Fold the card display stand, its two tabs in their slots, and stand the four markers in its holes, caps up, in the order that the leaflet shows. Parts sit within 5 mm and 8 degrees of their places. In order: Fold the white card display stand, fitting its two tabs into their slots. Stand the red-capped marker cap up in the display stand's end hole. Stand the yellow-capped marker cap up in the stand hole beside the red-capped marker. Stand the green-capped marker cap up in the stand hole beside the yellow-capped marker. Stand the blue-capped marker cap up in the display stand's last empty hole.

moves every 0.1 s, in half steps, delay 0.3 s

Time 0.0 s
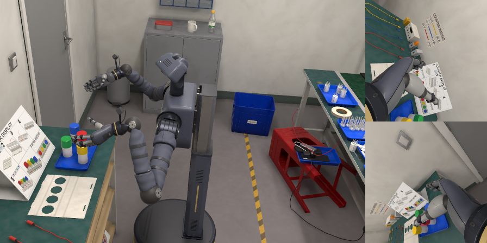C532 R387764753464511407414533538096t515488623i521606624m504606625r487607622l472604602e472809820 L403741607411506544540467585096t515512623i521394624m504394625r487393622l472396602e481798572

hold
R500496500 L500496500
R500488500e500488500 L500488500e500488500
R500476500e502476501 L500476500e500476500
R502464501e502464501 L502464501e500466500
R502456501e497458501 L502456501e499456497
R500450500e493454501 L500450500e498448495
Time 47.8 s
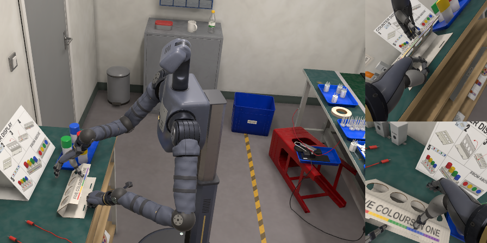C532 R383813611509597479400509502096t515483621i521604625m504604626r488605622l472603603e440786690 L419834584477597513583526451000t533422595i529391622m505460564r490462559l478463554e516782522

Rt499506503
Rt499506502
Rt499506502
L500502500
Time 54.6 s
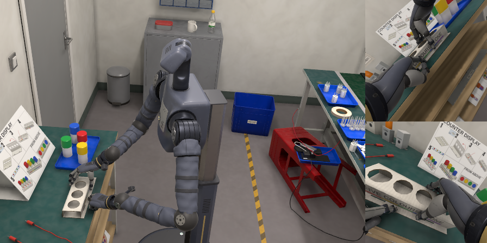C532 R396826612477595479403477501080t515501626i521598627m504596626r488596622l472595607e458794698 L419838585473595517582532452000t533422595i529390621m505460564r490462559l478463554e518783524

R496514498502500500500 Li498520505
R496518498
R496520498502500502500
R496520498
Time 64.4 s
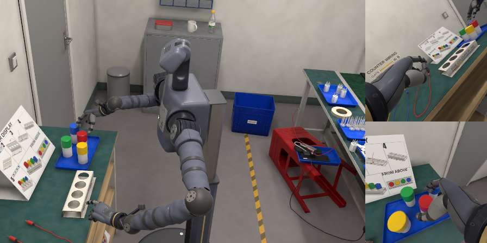C532 R384796692461582458425498567072t515504624i523590626m506590625r490540566l479539560e483774746 L427804541447579532568561460000t533422594i529390621m505460564r490462559l478463554e525732495

hold
R500502498
R498516496
R494532494
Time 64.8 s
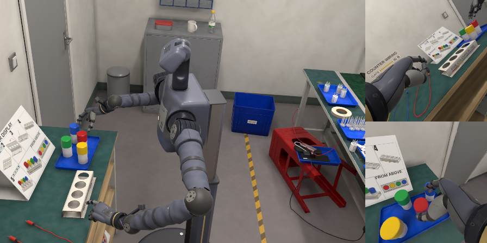C532 R383796696459581458428500569072t515504624i523590626m506590625r490540566l479539560e485773747 L427804541447579532568561460000t533422595i529390621m505460564r490462559l478463554e525732495

R492540494
R492540492t500505500i500497500m500496500
R492540492t500506500i500496500m500495500
R492536494i500496500m500495500
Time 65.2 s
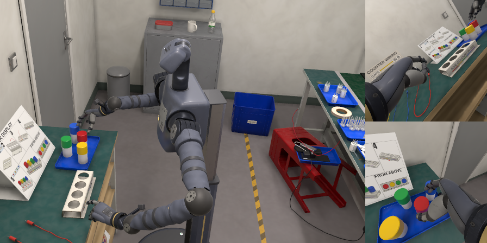C532 R383800695459581458428500569072t515504624i523590626m506590625r490540566l479539560e485775746 L427804541447579531568561460000t533422594i529390621m505460564r490462559l478463554e525732495

R496522496t500505500i500496500m500495500
Rt500505500i500496500m500495500
Ri500496500m500495500
Rt500504500i500496500m500495500
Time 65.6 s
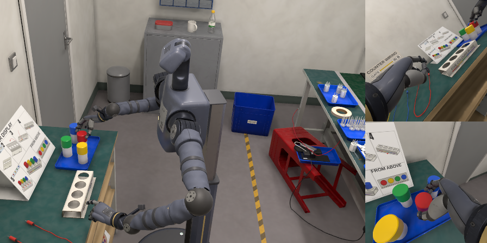C532 R381808694459581458428499569062t515509624i523587626m506586625r490540566l479539560e485779742 L427804541447579531568561460000t533422594i529390621m505460564r490462559l478463554e525732495

Rt500504500i500495500m500495500
Rt500499500i500495500m501500500
Ri500495500
Rt500503500i500499500m500498500
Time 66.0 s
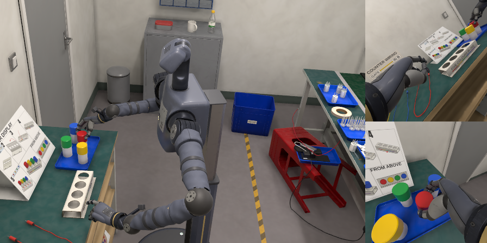C532 R381809693459581458428499569052t515514624i523581626m506580625r490540566l479539560e486779741 L427804541447579531568561460000t533422594i529390621m505460564r490462559l478463554e525732495

Rt501511499i500497499m500494499r500500498l500500498
Rt501518498i500494499m500492498r500500497
Rt501518497i499492499m500491498r500500497l501500497
Rt501518497i499491499m499490498r500500497
Rr500500497l501501497
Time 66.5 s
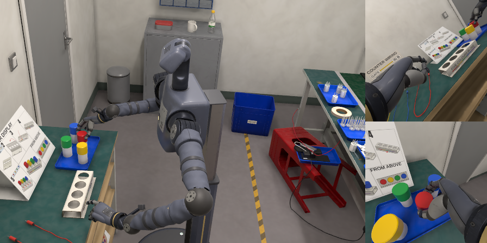C532 R381809693459581458428499569050t515514624i523578625m506579626r490540566l479539559e486779741 L427804541447579531568561460000t533422594i529390621m505460564r490462559l478463554e525732495

Rr500500497
Rm500490498r500500497l500500498
R500498502r500501497l500500498
hold
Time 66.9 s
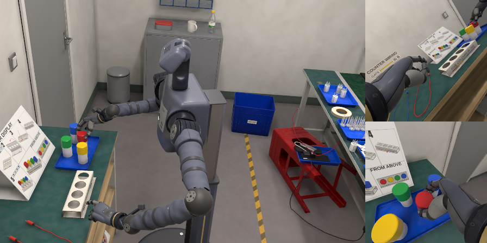C532 R381809693459581458428499569048t515515624i523578625m506578625r490540561l479540555e486779741 L427804541447579531568561460000t533422594i529390621m505460564r490462559l478463554e525732495

Rr500501498l500501498
hold
hold
R500476500r500501499l500501499e490490510
